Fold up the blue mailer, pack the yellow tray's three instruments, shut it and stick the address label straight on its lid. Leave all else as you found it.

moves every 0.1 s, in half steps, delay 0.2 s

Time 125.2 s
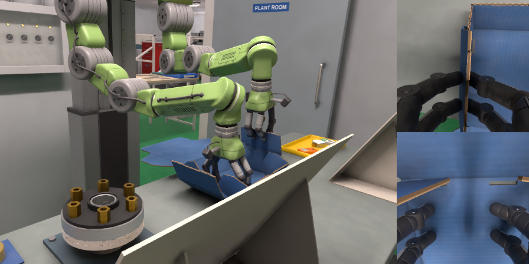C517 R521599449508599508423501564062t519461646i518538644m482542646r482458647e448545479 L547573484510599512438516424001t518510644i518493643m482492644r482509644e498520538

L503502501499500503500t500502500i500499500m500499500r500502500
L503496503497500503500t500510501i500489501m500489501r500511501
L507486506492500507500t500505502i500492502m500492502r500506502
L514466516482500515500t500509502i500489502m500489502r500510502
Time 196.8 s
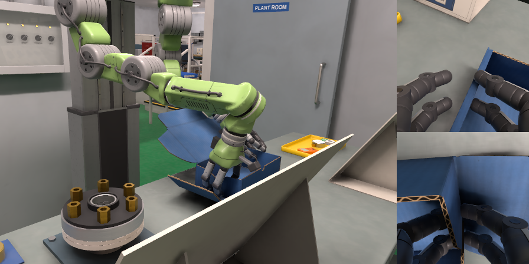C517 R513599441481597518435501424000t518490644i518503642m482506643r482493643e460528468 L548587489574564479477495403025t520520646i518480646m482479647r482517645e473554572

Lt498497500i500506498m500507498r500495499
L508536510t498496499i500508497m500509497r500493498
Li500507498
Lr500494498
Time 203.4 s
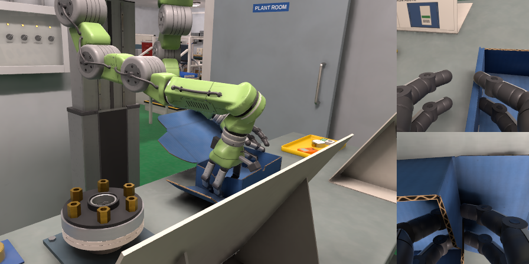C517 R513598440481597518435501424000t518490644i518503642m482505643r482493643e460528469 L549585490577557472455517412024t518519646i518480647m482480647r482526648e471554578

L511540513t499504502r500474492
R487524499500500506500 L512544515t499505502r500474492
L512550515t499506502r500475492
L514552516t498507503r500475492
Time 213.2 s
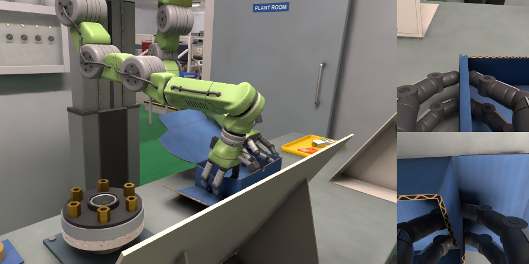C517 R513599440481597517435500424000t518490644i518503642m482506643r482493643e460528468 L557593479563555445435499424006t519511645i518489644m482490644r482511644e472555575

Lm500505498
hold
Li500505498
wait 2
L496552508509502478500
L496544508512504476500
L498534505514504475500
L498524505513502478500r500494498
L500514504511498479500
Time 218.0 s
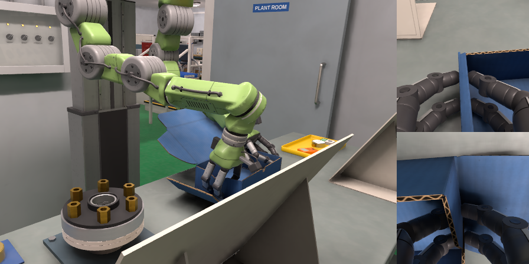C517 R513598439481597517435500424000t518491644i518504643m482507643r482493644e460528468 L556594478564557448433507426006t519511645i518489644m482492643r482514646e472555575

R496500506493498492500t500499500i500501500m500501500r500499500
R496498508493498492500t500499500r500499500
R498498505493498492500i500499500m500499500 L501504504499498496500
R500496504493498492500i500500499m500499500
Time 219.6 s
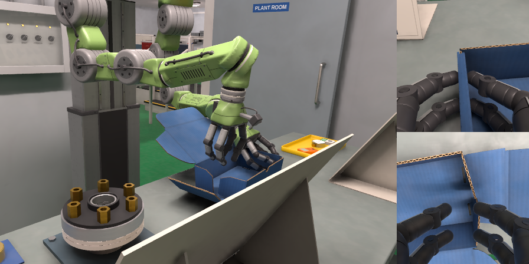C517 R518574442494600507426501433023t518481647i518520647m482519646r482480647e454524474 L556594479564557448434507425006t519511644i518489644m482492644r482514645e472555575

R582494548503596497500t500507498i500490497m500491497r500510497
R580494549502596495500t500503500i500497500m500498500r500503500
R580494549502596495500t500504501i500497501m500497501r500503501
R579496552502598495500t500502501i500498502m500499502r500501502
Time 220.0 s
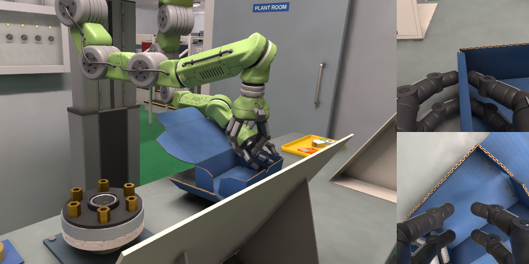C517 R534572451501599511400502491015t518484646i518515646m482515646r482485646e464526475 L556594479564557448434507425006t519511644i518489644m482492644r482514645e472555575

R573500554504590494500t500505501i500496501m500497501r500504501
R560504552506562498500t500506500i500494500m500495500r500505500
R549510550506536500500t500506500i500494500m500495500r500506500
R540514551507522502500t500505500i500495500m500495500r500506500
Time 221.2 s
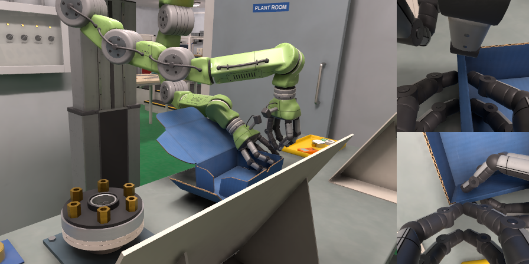C517 R563576477510599514434496575000t518495647i518507647m482507647r482494647e481521484 L557594479564557449434507425006t519511644i518489644m482492644r482514645e472555575

hold
R497498499m500495498
R497498497i500494497r500505498
hold
Rt500504498
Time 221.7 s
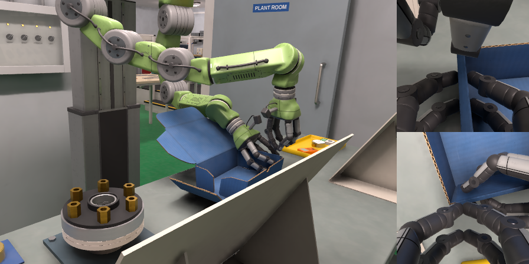C517 R563576477511598514434497575000t518494647i518506647m482507646r482494646e481521484 L557594479564557449434507425006t519511644i518489644m482492644r482514645e472555575

Rt500503498r500505498
R498500501 Lt500497499
R502508499i500495498m500496498
R506520500500498500500r500504498 Li500506498
R506526498
R502522499
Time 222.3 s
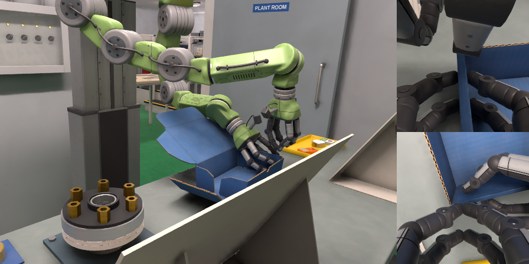C517 R563577477511598514434497575000t518494646i518506647m482507646r482494646e481521484 L556594479564557449434507425006t519510644i518489644m482492644r482514645e472555575

R497520499
R496520501t500503498
R496520501
Ri500496499 Li500507497
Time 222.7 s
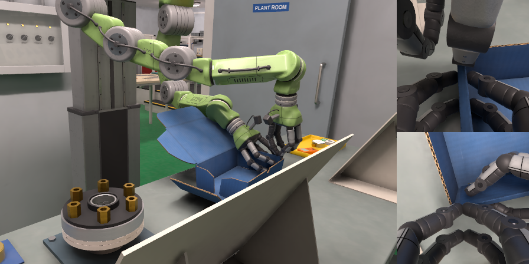C517 R564581476510598514434496575000t518494646i518506646m482507646r482494646e482520484 L557594479564557449434507425006t519510644i518488645m482492644r482514645e472555575

hold
R497518499500500500500 Lt500498499
Rt500502499i500497500
hold
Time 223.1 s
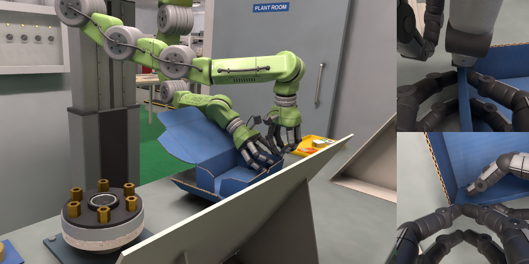C517 R564581476511598514434497575000t518494646i518506645m482507646r482494646e483520484 L556594479564557449434507425006t519510644i518488645m482491644r482513645e473555574

L500500500500500500500
hold
hold
hold
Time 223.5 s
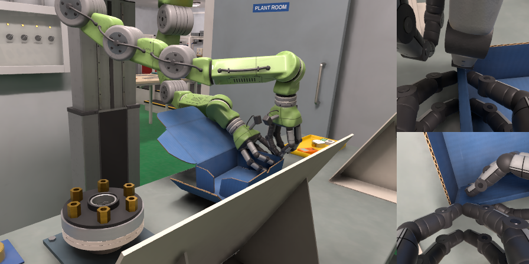C517 R564581476511599513434497575000t518494646i518506645m482507646r482494646e483520484 L556594479563558449434507425006t519510644i518488645m482491644r482513645e473555574

Rm500497498
Rr500503498 L500500500500500500500
hold
hold
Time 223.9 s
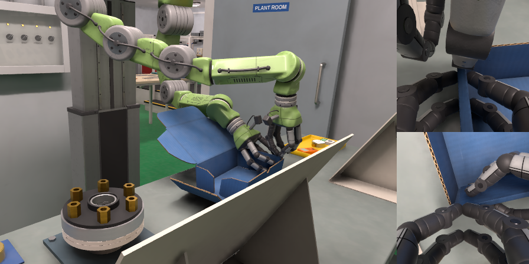C517 R564581476511599513434497575000t518494646i518506645m482507646r482494646e483520484 L556594479563558449434507425006t519510644i518488645m482491644r482513646e473555574

hold
Ri500497500 Lt500499499i500504498m500501499r500495498
Lt500499500i500501500m500501500r500499500
Lt500501500i500499500m500499500r500501500
Lt500501500i500499500m500499500r500501500
Lt500501500m500499500
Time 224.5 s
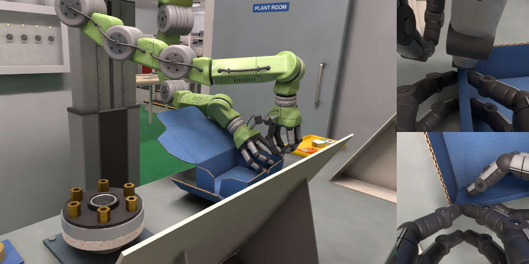C517 R564581476511599513434497575000t518494646i518506645m482507646r482494646e483520484 L556594479563558449434506425007t519510644i518488645m482491644r482514646e473555574

hold
hold
Rt500501499
Lr500499499
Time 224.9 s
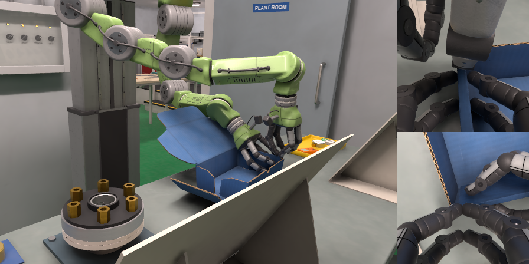C517 R564582476511599513434497575000t518494646i518506645m482507646r482494646e483520484 L556594479563558449434506425009t519512644i518486645m482490644r482516646e473555574

Ri500498500
R494520502
R493524503
R491526503t500505498i500495499m500493497r500507497
R491530503t500516493i500481492m500479489r500521489
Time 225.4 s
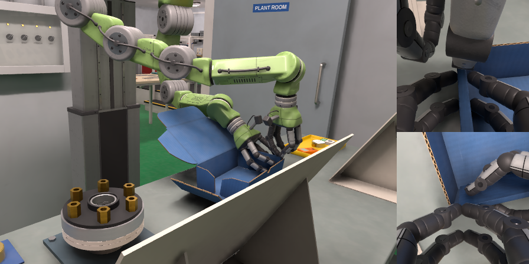C517 R564582476511599513434497575000t518493646i518505644m482507646r482494646e482520484 L557594479563558449434506425009t519512644i518486645m482490644r482516646e473555574

R489534504t500525486i500470482m500467479r500532478
R489536504t500526485i500467480m500466477r500534476 Lr500499500
R488540507t500527485m500466477
R488542507
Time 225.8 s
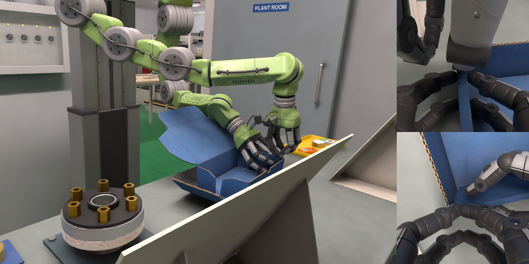C517 R564582477512599513434498575000t518494645i518503642m482506645r482496645e482521484 L556594479563558449434507425010t519512644i518486645m482490644r482515645e473555574

R488542507t500497501i500508505m500503502r500498502
R488542507t500496501i500504505m500499502r500500502
hold
Rt500497501
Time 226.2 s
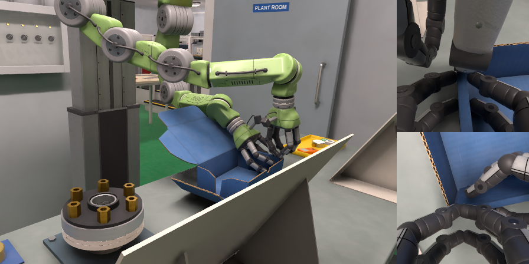C517 R564583477512599512434499575000t518493646i518502642m482506645r482495645e481522485 L556594479563558449434507425010t519512644i518486645m482490644r482515645e473555574

Ri500505505
Rt500498501i500505505 Li500501499
R491538503t500497502 Li500502499
R493526503
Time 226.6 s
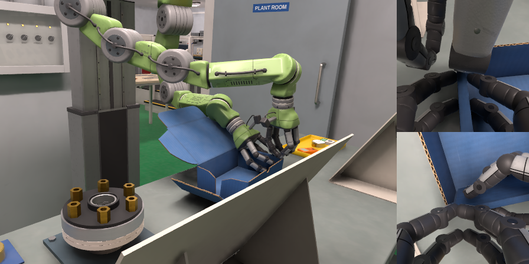C517 R563583477512599512434499575000t518490645i518500641m482507648r482493648e481523485 L556594479563558449434507425010t519512644i518486645m482490644r482515646e473555574

R496510500
R497492497i500505505
R498476494t500502499i500505503m500493497r500507497 Li500502500r500499500
R493460486499496498500t500502499i500504502m500494497r500506497
R486448475495490498500i500504501m500499499r500501499 Lt500503502i500496502m500496502r500502501
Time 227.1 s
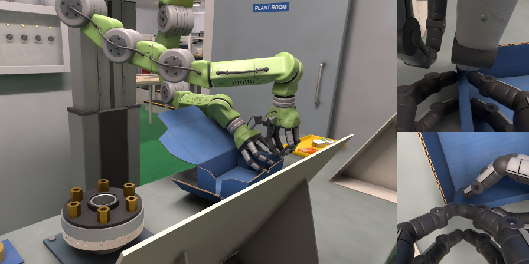C517 R563582477510599513434497575000t518487647i518502645m482507648r482493648e481522485 L557594479563558449434506425009t519512644i518487644m482490644r482515646e473555574

R467446457492480496500t500499500i500507501m500505499r500495499 Lt500502501i500500501m500499501r500498499
R454442438489472493500t500500501i500506501 Lt500498499i500505498m500504499r500492497
R434452426489456493500t500497501i500507501m500507500r500494500 Lt500494498i500509497m500509497r500489496
R421462425493440492500t500498500i500503500m500504500r500496500 Li500508497
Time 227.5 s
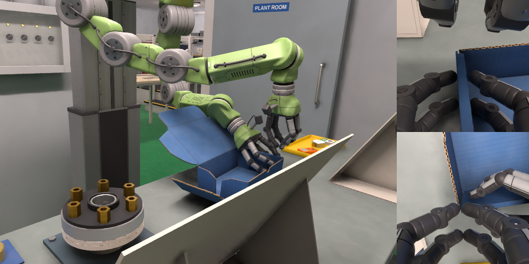C517 R560572470512599510427502568004t518489646i518508646m482508647r482492647e479522483 L557594479563558449434506425012t519514646i518486646m482488645r482515646e473555574

R410470425495428493500t500495500i500505500m500505500r500495500 Li500508497r500491497
R404474427495426493500t500499500i500502500m500502500r500498500
R403476427495426493500t500496500i500505500m500505500r500495500 Lt500499500i500506498m500504499r500493498
R403480427497424493500t500498500i500502500m500502500r500498500 Li500505499m500503499r500494498
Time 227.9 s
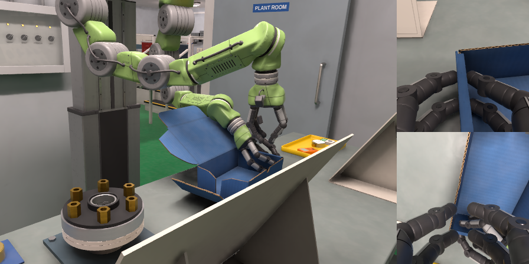C517 R544564455514598510406510532013t518485646i518514646m482514646r482486646e469527477 L557594479563558449434506425006t519510645i518488645m482492644r482513645e473555574

R404482425498424494500t500495500i500506500m500505500r500494500 Lt499500500i500504499m500502500r500495499
R403484423497424493500t500498500i500502500m500502500r500498500 Li500503499m500501500r500496499
R404492420498432488500t500495500i500506500m500506500r500494500 Lt500501500i500501499m500499500r500497499
R406502420503442484500t500498500i500502500m500502500r500498500 Lt500502500r500498499
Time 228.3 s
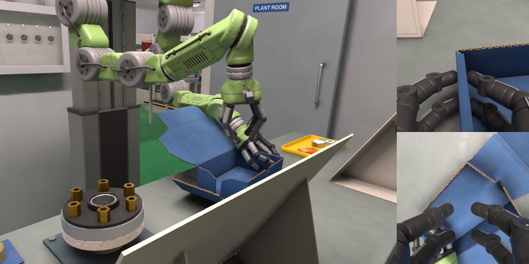C517 R525560440514598515404517480021t518481646i518518646m482518647r482482647e456525470 L557594479563558449434506425007t518511645i518487646m482491645r482514646e473555574

R409510416504448482500t500495500i500506500m500506500r500495500 Lt500502501i500500499m500498501r500499500
R413514415505452479500t500498500i500502500m500502500r500498500 Lt500502502i500499502m500496502r500500501
R419516421505456479500t500495500i500505500m500505500r500495500 Lt500502501
R434514437504464483500i500504500m500504500r500496500
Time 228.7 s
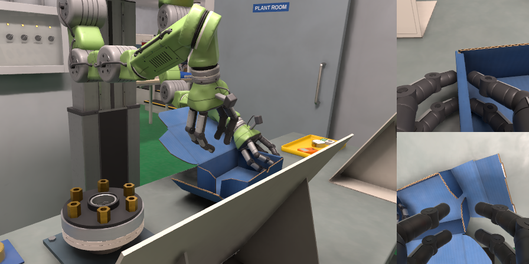C517 R507560423519596523423529444030t518477646i518523646m482523647r482477647e445522463 L557594479563558449434506425011t518513646i518486645m482489645r482514646e473555574

R464506466501480491500 Li500501500
R488502492 Lm500499500
Li500501499
hold
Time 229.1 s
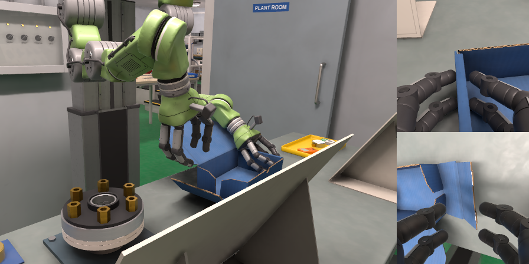C517 R496563412523593530439538430038t518473646i518527647m482527647r482473647e439519456 L556594479563558449434507426013t518514646i518485647m482487647r482515647e473555574

R492504496501496497500 L499500503500500500500r500498500
R477518485502490493500 L497500499501502502500
R474532482502488493500 L499500496
R483542489 Lr500498499
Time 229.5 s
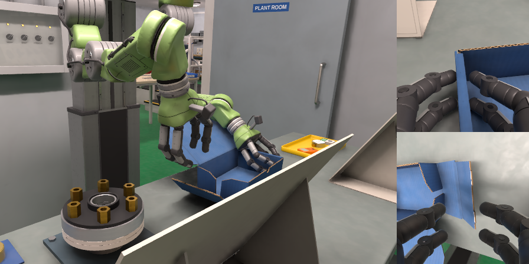C517 R495564411523592531441538429038t518473646i518527647m482527647r482473647e438519456 L556594479563559449433506426013t518514646i518485647m482486647r482515647e473555574

R495534498 Li500502500
R499518503
Li500502499
Li500502499
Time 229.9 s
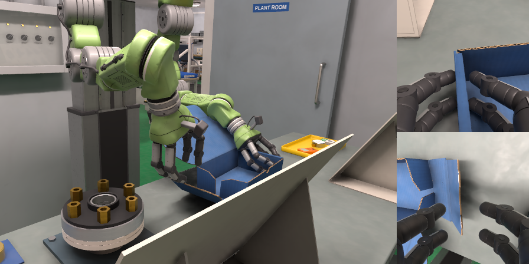C517 R492571409524592532445540427039t518473646i518527647m482527647r482473647e437522454 L556594478562559448433506426013t518514646i518485647m482486647r482514647e473555574

Li500502499
Lr500498499
R499498503
R500498504 L500498504
hold
R500498504 Lr500498499
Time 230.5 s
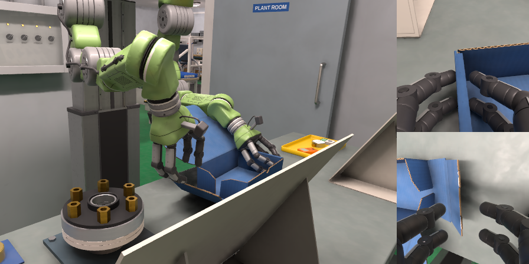C517 R492571409524592532445540427039t518473646i518527647m482527647r482473647e437523454 L556594478562559449433506426013t518514646i518486647m482486647r482514647e473555574

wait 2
R500502500t500501500i500498500m500498500r500502500 L500500504500498504500t500499500i500502499m500503499r500497499
R500508496498498501500t500505499i500493498m500492498r500508498 L500500504499494509500t500496498i500507497m500508497r500493497
R503512490498496501500t500505500i500495500m500495500r500505500 L500500504500494513500t500492497i500512495m500513495r500487495
R504518488498496501500t500502499i500497499m500497499r500504499 L499500503500494513500t500494498i500511496m500509496r500489496
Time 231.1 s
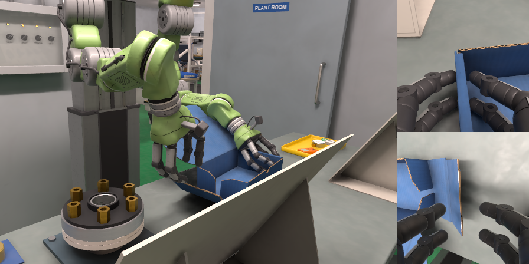C517 R492571409524592532445540427038t518473646i518527647m482527647r482473647e437523454 L556594479562560449433505426012t518514646i518486646m482486647r482514647e473555574

R503530490498496501500t500505498i500492498m500492498r500508498 L500500504500492513500t500493497i500513495m500511495r500485494
R502544493t500501500i500499500m500499500r500501500 L500498504502492510500t500492497i500513495m500512495
R505558502t500503500i500496499m500496499r500504499 L500500504501496508500i500512495m500513494
R509564514t500495502i500506502m500507502r500493502
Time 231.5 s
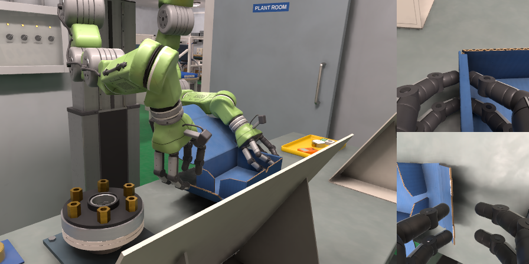C517 R493575407522592532447539425027t518478645i518521645m482520645r482480645e438524452 L556594479559565452437500422005t518511645i518490645m482491645r482512646e474554572

R512558521
R514542525
R517524528t500495500i500505500m500505500r500492500
R521508533m500503500r500491501 L498500501
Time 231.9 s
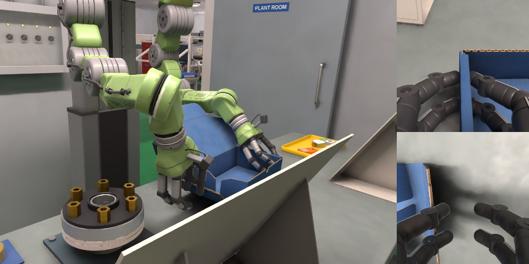C517 R495588408522592532447539425030t518477646i518522646m482523646r482480646e439530453 L557594479558567453438498421005t518511645i518490645m482491645r482511646e475554572

R527488543t500498500r500490501
R534472551501500497500i500501500r500492501
R536462557r500494501
R538460556504500499500i500501500m500501500
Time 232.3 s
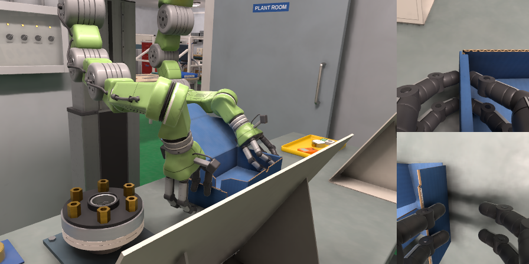C517 R499590414522592532447539425039t518472647i518527646m482527647r482474646e440533457 L556594479558566453438498421005t518511645i518490645m482491645r482511646e475554572

R535466555504500499500
R535476553r500498501
R534492551504500499500r500499501
R531506548t500501500i500499500m500499500r500501500
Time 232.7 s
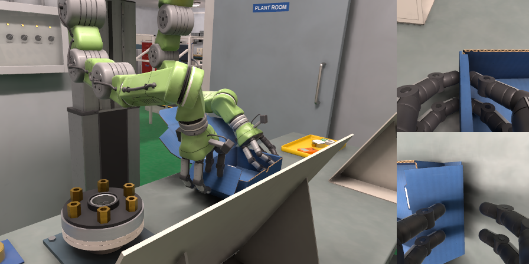C517 R507583425524591533447541425039t518473647i518528646m482527647r482470647e441532462 L556594479558566453438498421005t518511645i518490645m482491645r482511646e475554571

R527512543500500500500t500503499i500497499m500496499r500504499
R526512541t500506498i500491498m500491498r500509498
R523510538494500502500t500499500i500500501m500500501r500503500
R518510532486500503500t500500501i500500501m500501501 Li500511496m500514493
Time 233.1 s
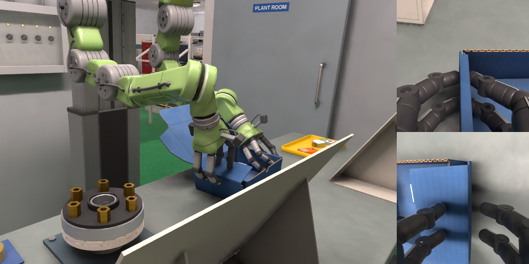C517 R513582434524591535448542426037t518474646i518527646m482527646r482471646e443534466 L556594479558566453438498421005t518511645i518490645m482491645r482511646e475554571

R511510524471504502500t500500501i500500501m500499500r500500501
R504514518455508500500t500505499i500493498m500492498r500506499
R500516511447508494500t500507498i500489497m500489497r500510498
R499520509445506490500t500504499i500493498m500492498r500507499
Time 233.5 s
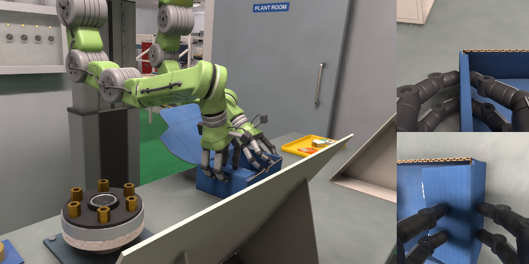C517 R517585440523594525446533423033t518475646i518524646m482524647r482474646e443537472 L556594479558566453438498421005t518511645i518490645m482491645r482511646e475554572

R500522506448506485500r500505499
R500524504452504480500t500501500i500495499m500493499r500504499 L498500501
R500524500464502477500t500502499i500494498m500492498r500505499
R499522498476500475500m500493498
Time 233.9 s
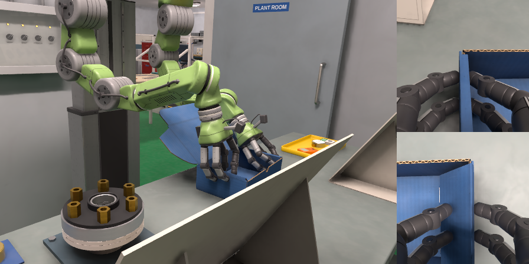C517 R518588441529595488443507418023t518481645i518519645m482520645r482480645e434546485 L556594480558566453438498421005t518510645i518490645m482490645r482511646e475554571

R499520496483500477500t500503499i500492498m500491497r500507498
R497520497485500478500t500501500i500496499m500495498r500503499
R499518496490500485500t500503499i500492498m500491497r500508498
R499516496495500491500t500499500i500496499m500495499r500505499
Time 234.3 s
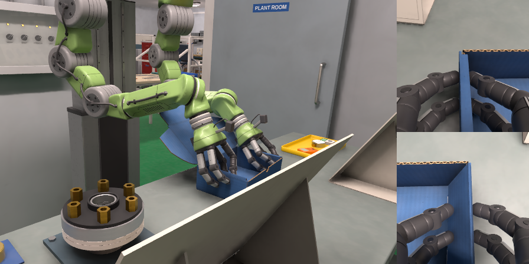C517 R518591440543585469443500418018t518483644i518517644m482517645r482481644e423553492 L556594480558566453438498421005t518510645i518490645m482490645r482511646e475554571

R499514496496500495500t500502499i500493498m500492498r500508498
R497514497496500495500t500499500i500497499m500496499r500505499
R497514497496500495500t500502500i500494498m500493498r500508498
R496514495496500495500t500502500i500494498m500492497r500509498
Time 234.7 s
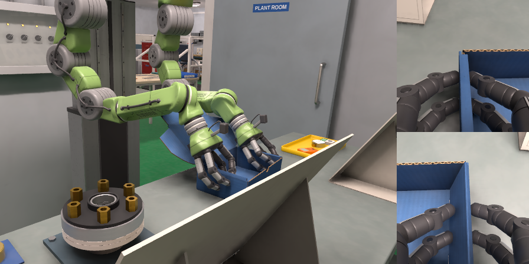C517 R518592439550579465442500418015t518484644i518515644m482515644r482481644e419556495 L556594480558566453438498421005t518510645i518490645m482491645r482511646e475554571

Ri500493498r500510498
R499512496i500494498
Ri500495498m500494498
hold
